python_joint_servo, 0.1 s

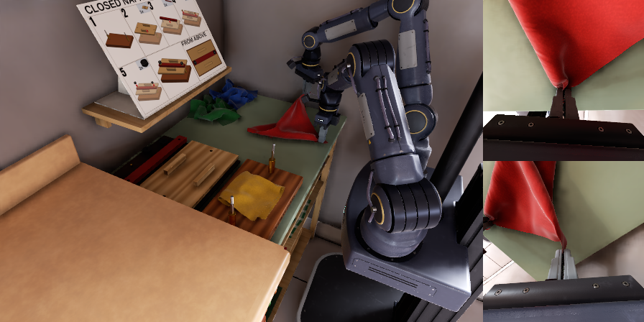R joints 9 21 -9 92 -22 61 -65, 456 -385 107, 1 -6 -100, 84 -54 4, 2. L joints -59 67 -3 73 -10 58 57, 335 -242 14, 0 0 -100, -12 -99 0, 2. Torso joints 438. Base. Camera 161 797 680, 35 -71 -61, -89 -45 1
right.servo_j([0.159, 0.370, -0.149, 1.612, -0.383, 1.064, -1.129])
right.gripper.move(0.002)
left.servo_j([-1.036, 1.166, -0.047, 1.277, -0.172, 1.005, 1.001])
left.gripper.move(0.002)
torso.move(0.438)
base.move(0.000, 0.000, 0.000)

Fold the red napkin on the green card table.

right.servo_j([0.149, 0.322, -0.143, 1.647, -0.400, 1.077, -1.156])
right.gripper.move(0.000)
left.servo_j([-1.014, 1.087, -0.019, 1.321, -0.209, 1.035, 0.876])
left.gripper.move(0.000)
